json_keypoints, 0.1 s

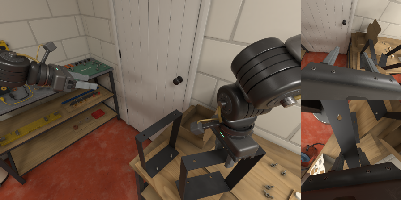R 407 -148 347, 6 -13 -99, 93 38 1, 40. L 555 321 456, 66 -56 -50, -64 -77 0, 70. Base. Camera 137 16 726, 78 14 -60, 18 -98 0
{"right": {"points": [400.3, -132.5, 465.9, 379.7, -159.1, 346.9, 435.0, -136.4, 347.2]}, "left": {"points": [475.7, 387.8, 516.3, 526.5, 286.6, 456.3, 584.3, 355.4, 456.4]}, "base": [0.0, 0.0, 0.000]}

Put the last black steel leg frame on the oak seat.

{"right": {"points": [397.1, -133.9, 469.7, 397.8, -153.1, 350.9, 414.8, -142.7, 351.0]}, "left": {"points": [474.4, 388.1, 516.8, 525.2, 286.8, 457.0, 583.0, 355.7, 457.1]}, "base": [0.1, 0.0, 0.000]}
